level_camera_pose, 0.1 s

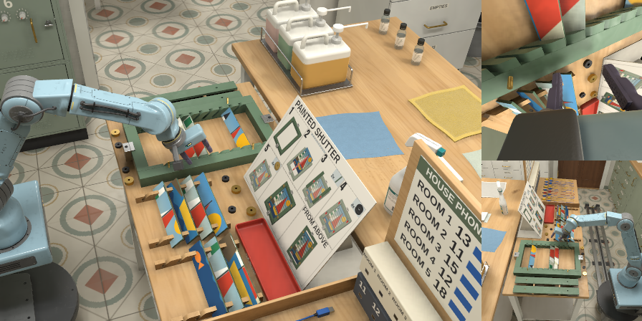R -127 1061 1175, 40 91 14, 86 -42 30, 57. Base. Camera 1968, 1 67 74, 100 -2 0
R468765544540591514586458530057 B500500500

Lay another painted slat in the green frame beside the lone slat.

R462765532540591514586458530057
